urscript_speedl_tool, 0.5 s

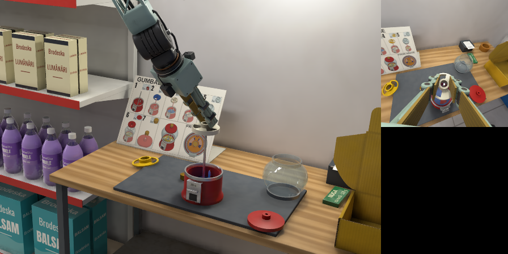R 71 501 1510, 48 77 41, 64 1 -77, 32. Camera 789, 1 33 94, 100 -4 0

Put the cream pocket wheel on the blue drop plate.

speedl(in_tool([-0.123, 0.003, 0.148, 0.00, 0.00, 0.00]), a=5)
rq_move(255)
